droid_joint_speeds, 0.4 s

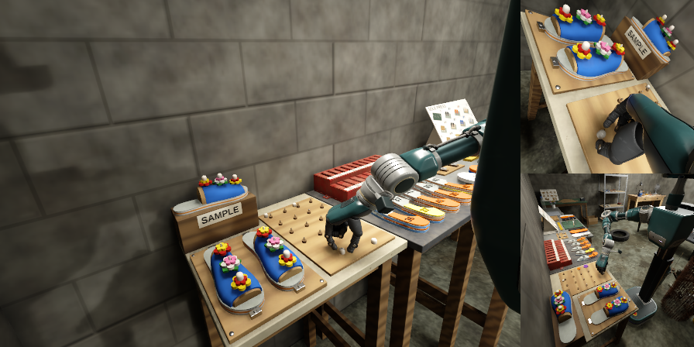R joints 66 58 -98 123 38 -44 43, 435 -87 28, 0 -1 -100, 76 65 0, 12, tips 15 28 124, 15 65 125, 6 43 75, -10 40 66, -22 39 59. Torso joints 723. Base. Camera 39 289 419, 87 -38 -32, -42 -90 -10

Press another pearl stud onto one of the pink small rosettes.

[-0.01, 0.00, 0.00, -0.01, -0.01, 0.01, 0.00, 0.89, -0.001, 0.006, 0.000, 0.001, -0.006, -0.001, 0.000, 0.000, 0.000, 0.000, 0.000, 0.000, 0.000, 0.000, 0.000, 0.000, 0.000, 0.000, 0.000]
